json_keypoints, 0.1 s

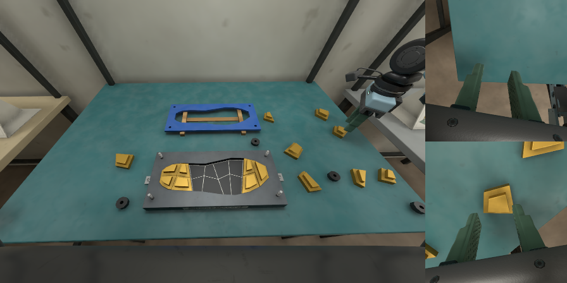R 553 -463 54, -1 0 -100, 81 -58 -1, 40. L 317 456 126, -1 0 -100, -17 -99 0, 32. Base. Head 0 52. Camera 210 0 390, 62 0 -78, 0 -100 0
{"right": {"points": [554.2, -462.8, 174.1, 528.0, -445.3, 54.5, 577.1, -480.5, 53.8]}, "left": {"points": [318.8, 455.3, 246.2, 312.9, 430.4, 126.1, 321.7, 481.2, 126.3]}, "base": [0.0, 0.0, 0.000], "head": [0.000, 0.900]}

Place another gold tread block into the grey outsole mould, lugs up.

{"right": {"points": [554.1, -461.7, 173.1, 528.0, -444.2, 53.5, 577.1, -479.4, 52.8]}, "left": {"points": [318.7, 455.2, 246.3, 312.9, 430.4, 126.2, 321.7, 481.2, 126.3]}, "base": [0.1, -0.1, 0.000]}
